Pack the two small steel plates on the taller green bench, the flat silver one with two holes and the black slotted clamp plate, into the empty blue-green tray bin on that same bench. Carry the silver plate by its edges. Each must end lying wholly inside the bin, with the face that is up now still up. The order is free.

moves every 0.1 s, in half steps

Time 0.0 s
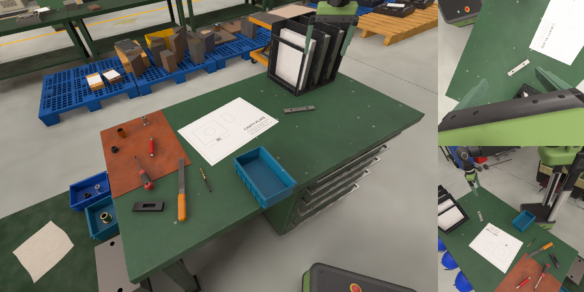C547 R585593440500600500405500530110e591526416

R500500500500500500460
R501500504500506500460
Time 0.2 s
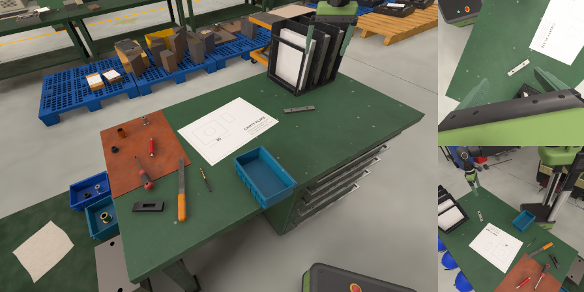C547 R585593440500600500405500530098e591526416

R500500508500514500460
R498500519500530500468
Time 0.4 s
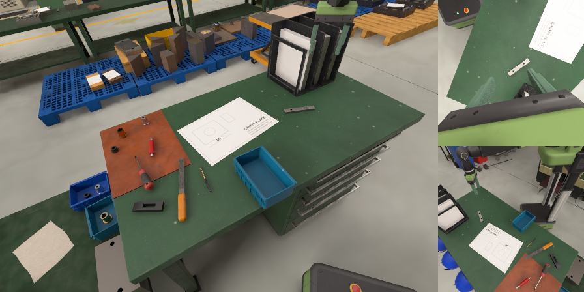C547 R585593441500600500406500534069e591526416

R498500527500546500500
R496500538500562500500
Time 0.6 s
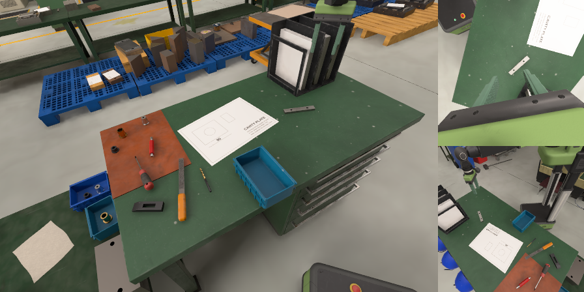C547 R585593443500600500411500547059e591526418

R498500544500572500500
R496500546500578500500
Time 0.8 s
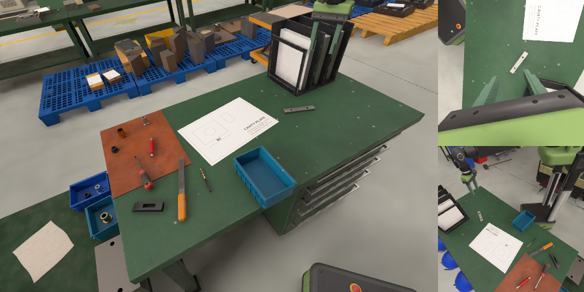C547 R585593447500600500423500564059e590526421

R496500546500580500500
R496500546502580500500
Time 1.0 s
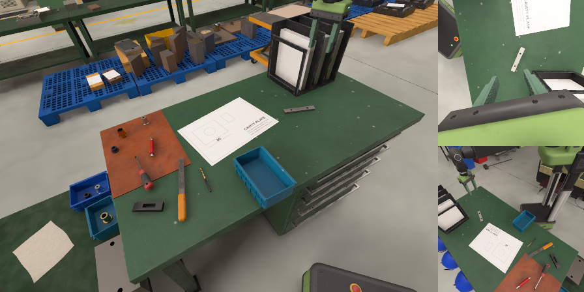C547 R585593450500600499439501579059e590526425

R497500548502580500500
R496500546502576500500
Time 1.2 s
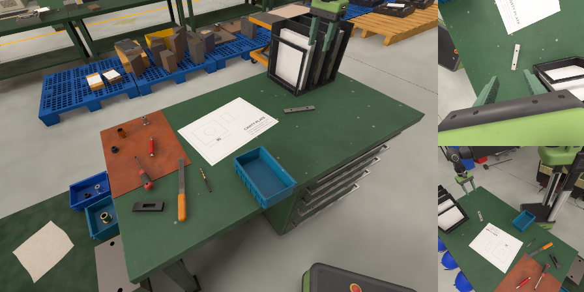C547 R584593454500600500458500591059e590526429

R497500542500568500500
R497500531500554500500
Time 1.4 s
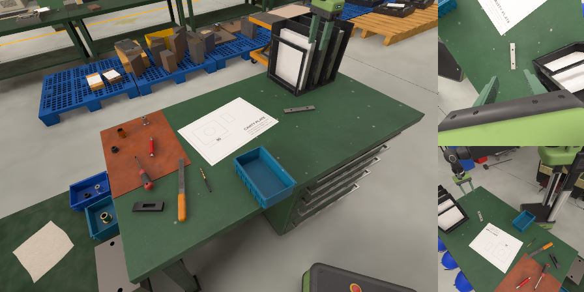C547 R584593458500600500476500597059e589526432

R497500523500540500500
R499500515500524500500
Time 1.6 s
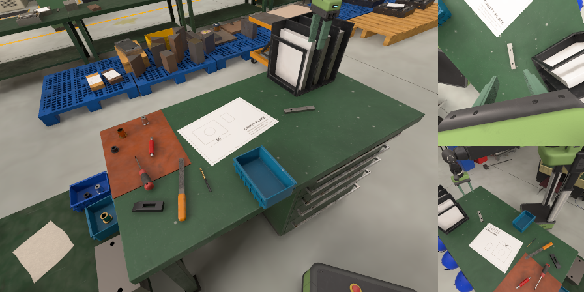C547 R584593459500600500487501599059e589526435

hold
hold
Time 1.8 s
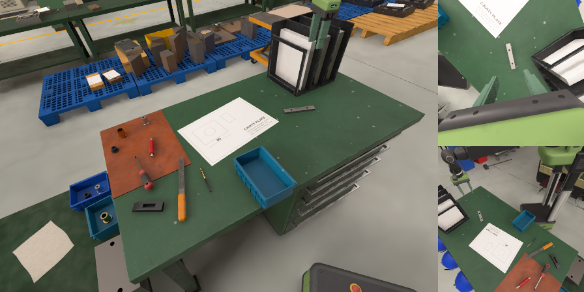C547 R584593460500600499490501600059e589526436

R500500500
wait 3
R500504500
R500512500e500514498
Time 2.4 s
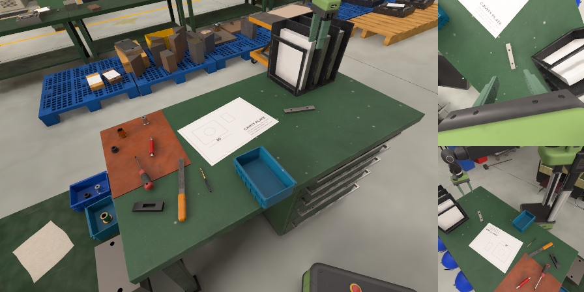C547 R584593460500600500490500600059e589526436

R500524500e500524498
R500536500e500536498
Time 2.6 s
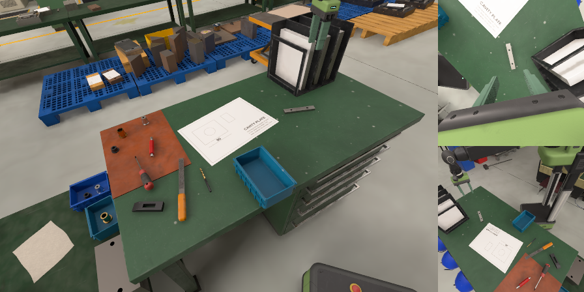C547 R584594460500600500490500600059e589527436

R500548500e502546498
R500558500e502554498
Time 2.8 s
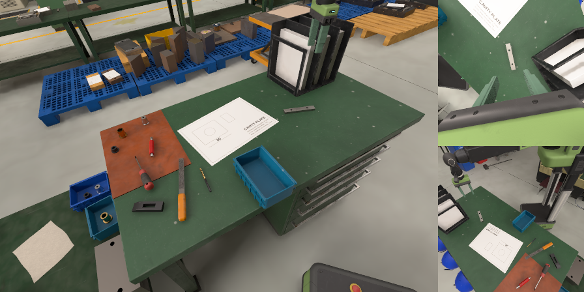C547 R584598460500600500490500600059e589531436

R500566500e502558498
R500572500e502560498
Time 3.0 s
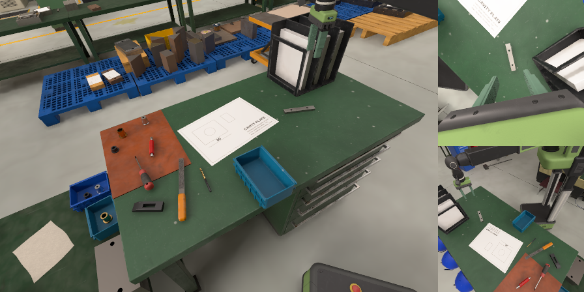C547 R584603460500600500490500600059e589536436

R500572500e500560498
R500572500e500560498
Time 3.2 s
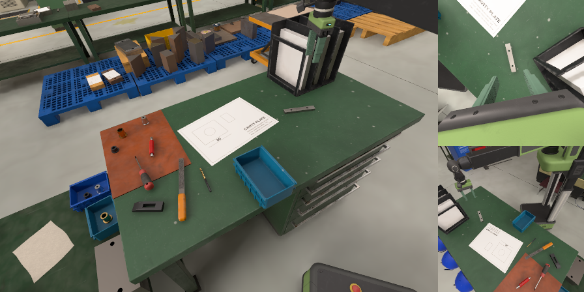C547 R584608460500600500490500600059e589541436

R500572500e500560498
R500574500e500560498
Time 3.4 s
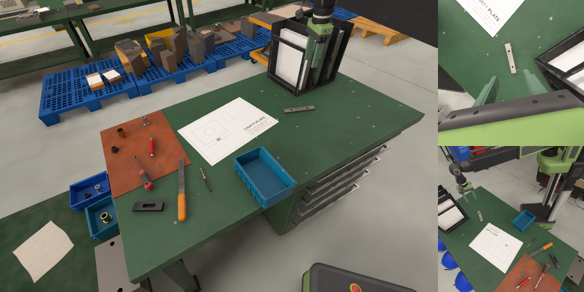C547 R584613460500600500490500600059e589546436

R500574500e502560498
R500574500e502560498
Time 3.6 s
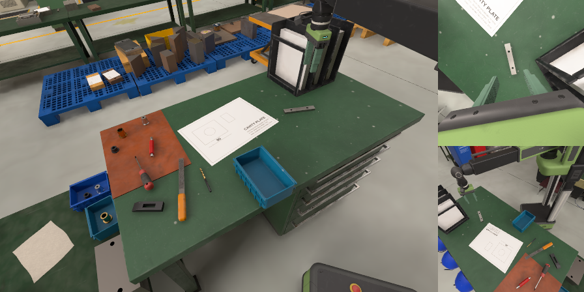C547 R584618460500600500490500600059e589551436

R500574500e502560498
R500574502e502560498
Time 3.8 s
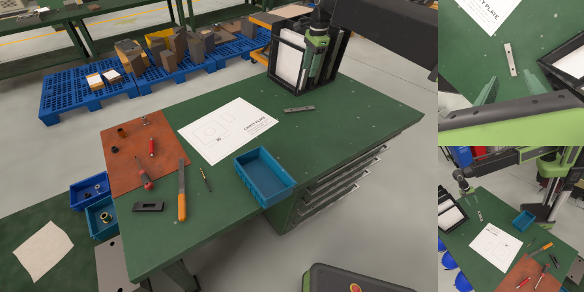C547 R584623460500600500490500600059e589556436

R500574502e500560498
R500574500e500560498
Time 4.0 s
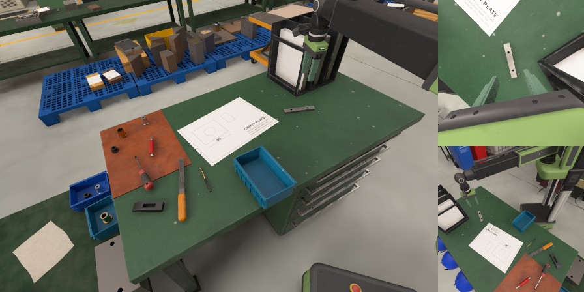C547 R584628460500600500490500600059e589561436

R500574500e502560498
R500572500e502560498
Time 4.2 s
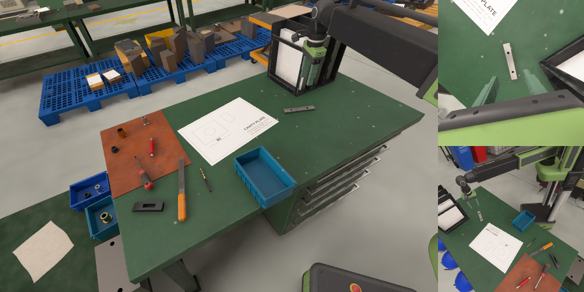C547 R584633460500600500490500600059e589566436

R500572500e502560498
R500574500e502560498
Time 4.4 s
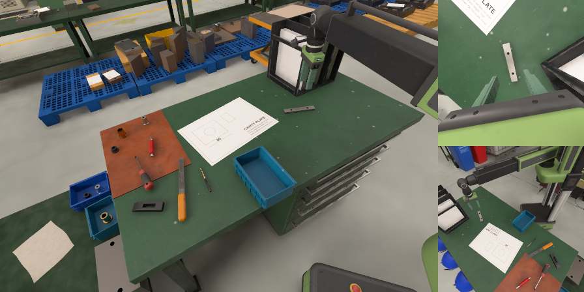C547 R584638460500600500490500600059e589571436

R500574500e502560498
R500574500e502560498
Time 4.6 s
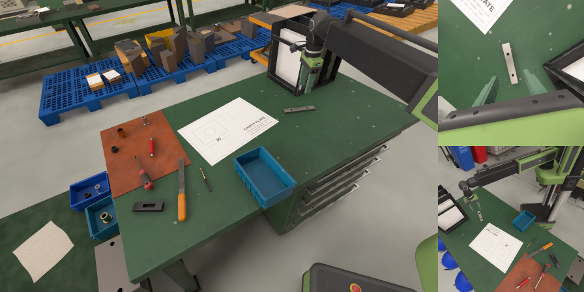C547 R584643460500600500490500600059e589576436

R500572500e500560498
R500572500e502560498
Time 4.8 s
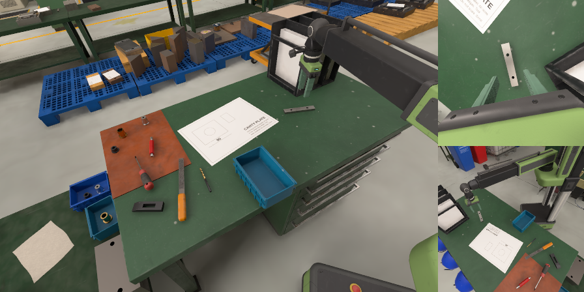C547 R584648460500600500490500600059e589581436

R500572500e500560498
R500572500e502560498
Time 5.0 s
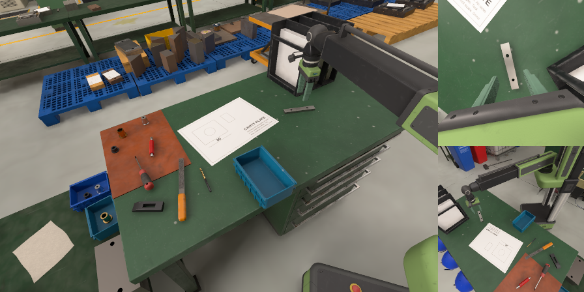C547 R584653460500600500490500600059e589586436

R500568500e502560498
R500560500e502560498
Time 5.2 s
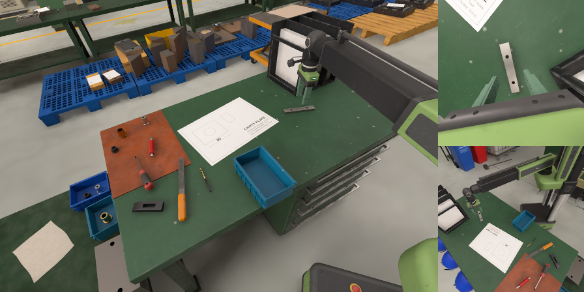C547 R584658460500600500490500600059e589591436

R500548500e502550498
R500534500e500534498
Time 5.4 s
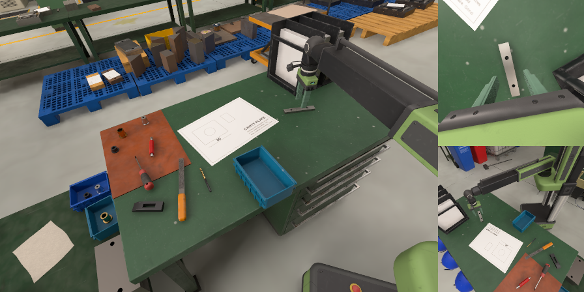C547 R584662460500600500490500600059e589595436

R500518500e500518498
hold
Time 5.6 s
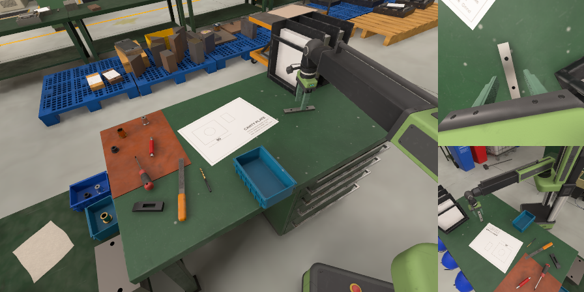C547 R584664460500600500490501600059e589597436

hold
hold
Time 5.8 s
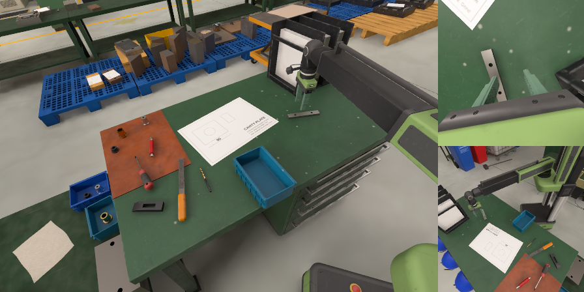C547 R584665460500600500490501600059e589598436

hold
R503500487
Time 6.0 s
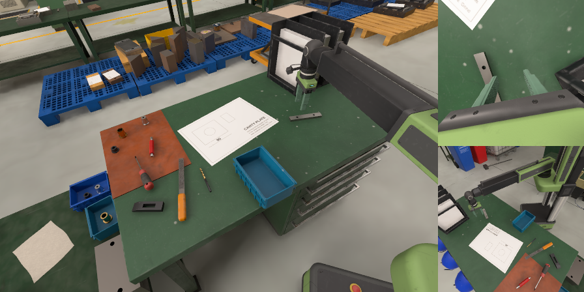C547 R584665460500600500490500600059e589598436

R506500472
R513500450
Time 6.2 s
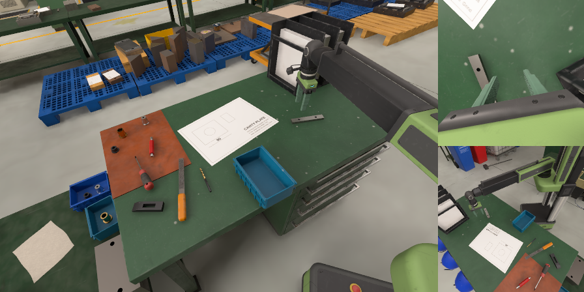C547 R584665458500600500490500600059e589598434

R516500437
R515500439
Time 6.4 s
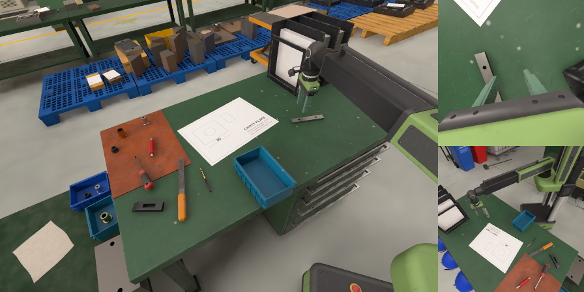C547 R585665454500600500490500600059e591598429

R512500452
R506500472500500500500
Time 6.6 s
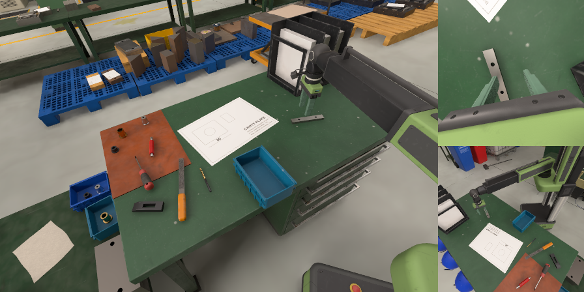C547 R586665449500600500490500600059e592598425

hold
hold
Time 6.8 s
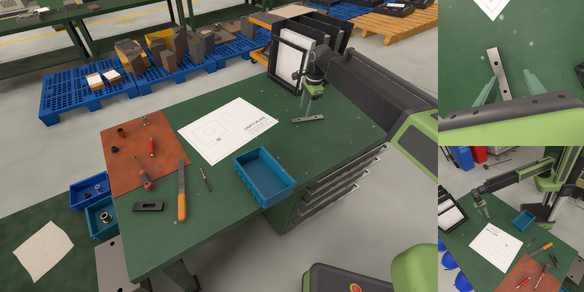C547 R587665448500600500490500600059e592598423

hold
R505500487500498500500
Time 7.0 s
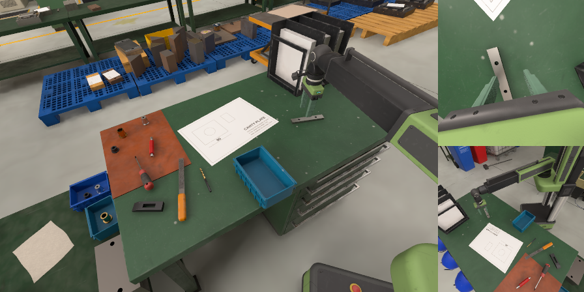C547 R587665447500600500490500600059e592598423

R508500472
R511500460500496500500
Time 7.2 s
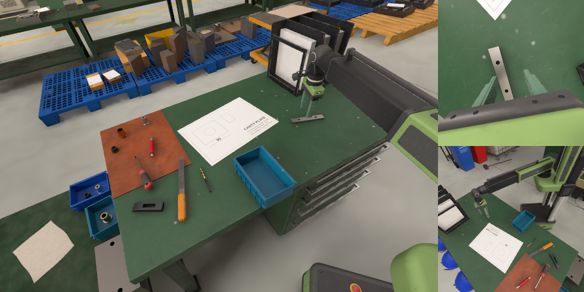C547 R587665446500600500490500599059e592598421

R510500463
R506500474
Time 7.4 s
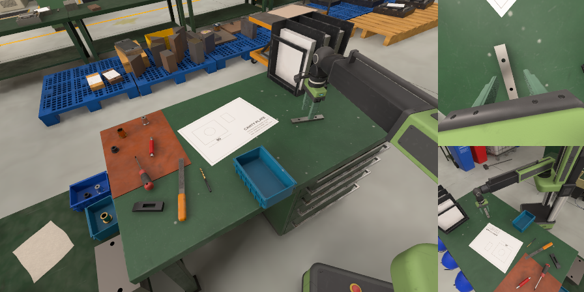C547 R588665442500600500489500599059e593598418

hold
hold
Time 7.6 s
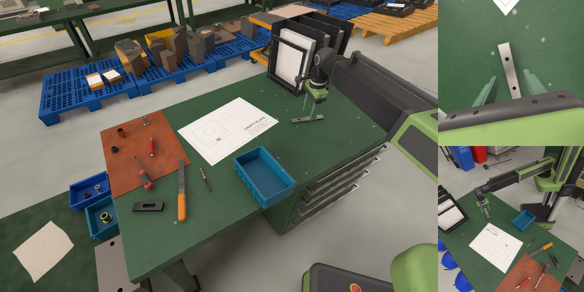C547 R588665441500600500488500599059e594598416

hold
hold
R500504500
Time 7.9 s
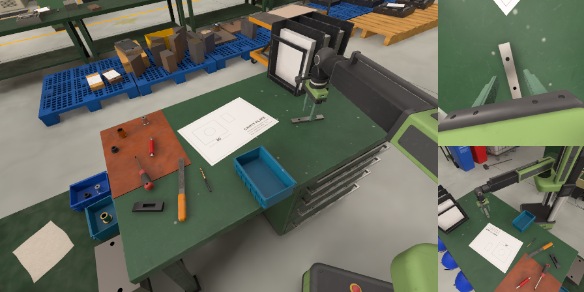C547 R588665441500600500488500599059e594598416

R500518500e500518500
R500532500e502532500
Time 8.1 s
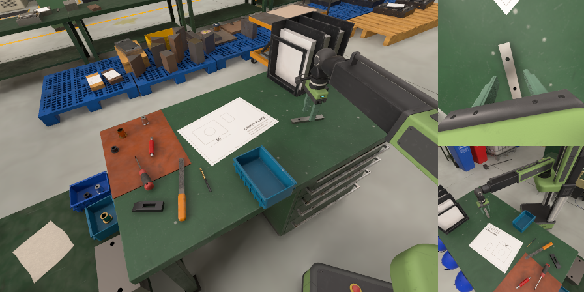C547 R588666441500600500488500599059e594598416

R500542500e502542500
R500538500e502538500
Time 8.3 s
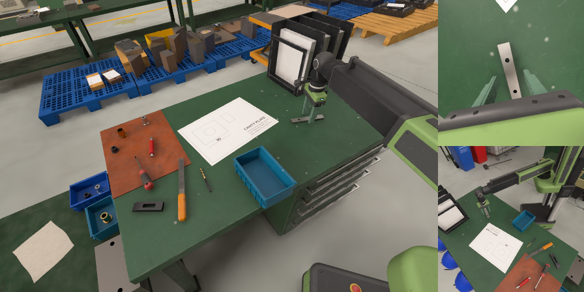C547 R588669441500600500488500599059e594601416

hold
hold
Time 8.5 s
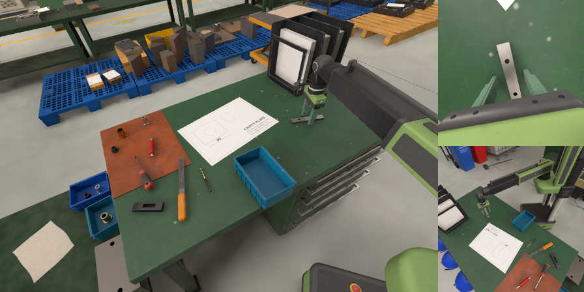C547 R588671441500600500488500599059e594604416

hold
hold
R500500500500500500460
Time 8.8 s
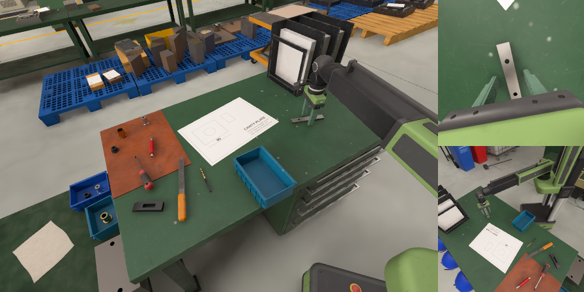C547 R588671441500600500488500599059e594604416

R500500500500500500460
R500500500500500500460
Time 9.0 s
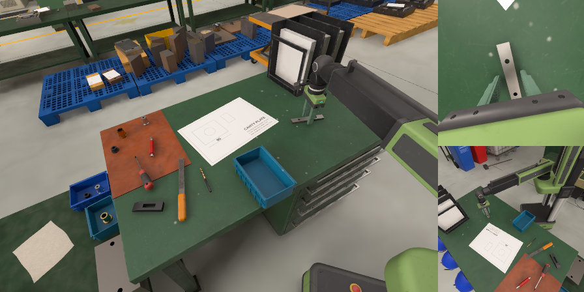C547 R588671441500600500488500599038e594604416

R500500500500500500460
R500500500500500500469
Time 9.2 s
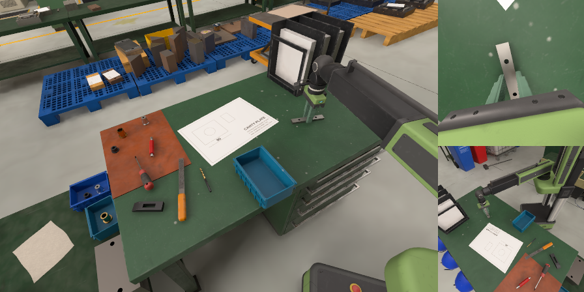C547 R588671441500600500488500599025e594604416

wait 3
R500498500
R500490500e500490500
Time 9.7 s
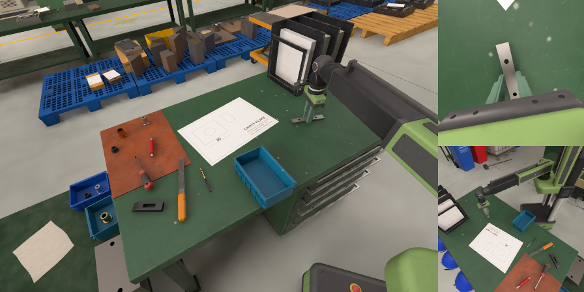C547 R588671441500600500488500599025e594604416

R500474500e500474500
R500452500e500458500
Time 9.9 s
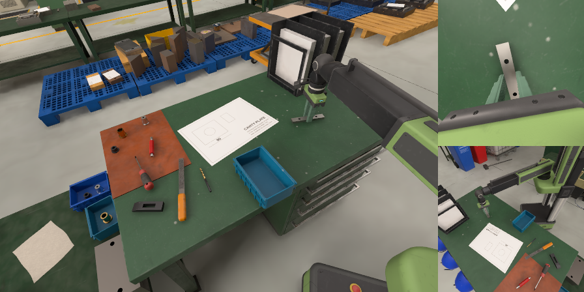C547 R588669441500600500488500599025e594603416

R500434500e500446500
R500424500e500440500
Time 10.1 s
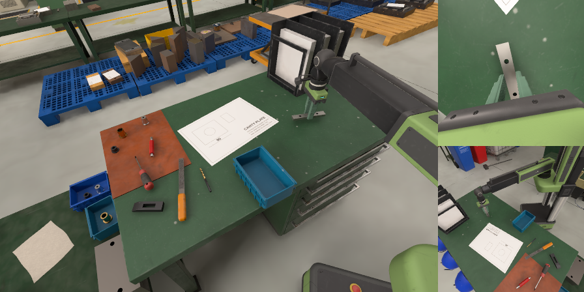C547 R588665441500600500488500599025e594599416

R500424500e500440500
R500424500e500440500
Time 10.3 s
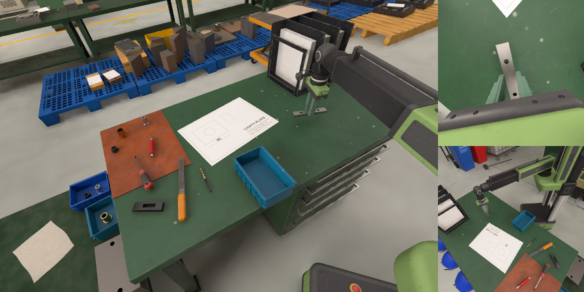C547 R588660441500600500488500599025e594594416

R502424500e500440500
R502428500e502440500
